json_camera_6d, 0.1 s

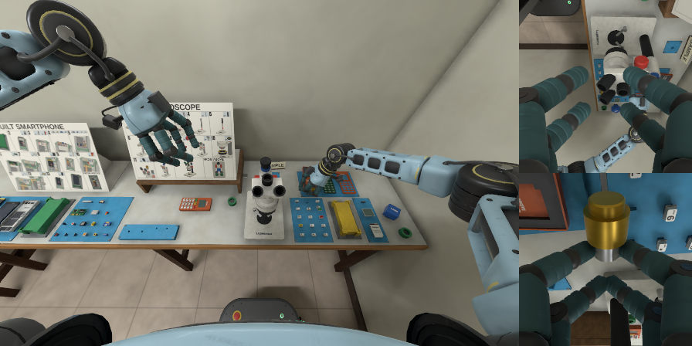R 189 63 718, -32 56 76, -11 78 -62, 17, tips 18 -15 130, 19 18 130, -19 6 130, -19 -5 130. L -168 -47 387, 38 62 68, 3 -75 66, 28, tips 19 22 131, 19 -22 131, -19 -22 131, -19 22 131. Base. Head 0 50. Camera 1461, 0 -64 -77
{"right": {"position": [0.189, 0.063, 0.718], "rotation": [0.941, 0.281, 0.190, -0.108, 0.779, -0.618], "gripper": 0.017, "thumb": [0.018, -0.015, 0.130], "index": [0.019, 0.018, 0.130], "middle": [-0.019, 0.006, 0.130], "ring": [-0.019, -0.005, 0.130]}, "left": {"position": [-0.168, -0.047, 0.387], "rotation": [-0.923, 0.234, 0.307, 0.030, -0.750, 0.661], "gripper": 0.028, "thumb": [0.019, 0.022, 0.131], "index": [0.019, -0.022, 0.131], "middle": [-0.019, -0.022, 0.131], "ring": [-0.019, 0.022, 0.131]}, "base": [0.000, 0.000, 0.000], "head": [-0.001, 0.872]}

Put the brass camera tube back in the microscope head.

{"right": {"position": [0.189, 0.021, 0.667], "rotation": [0.946, 0.084, 0.312, 0.097, 0.848, -0.521], "gripper": 0.002, "thumb": [0.018, -0.003, 0.125], "index": [0.019, -0.003, 0.122], "middle": [-0.019, -0.013, 0.119], "ring": [-0.019, 0.015, 0.119]}, "left": {"position": [-0.168, -0.050, 0.374], "rotation": [-0.752, 0.435, 0.495, 0.026, -0.731, 0.682], "gripper": 0.028, "thumb": [0.019, 0.023, 0.131], "index": [0.019, -0.022, 0.131], "middle": [-0.019, -0.022, 0.131], "ring": [-0.019, 0.023, 0.131]}, "base": [0.000, 0.000, 0.000], "head": [-0.003, 0.871]}
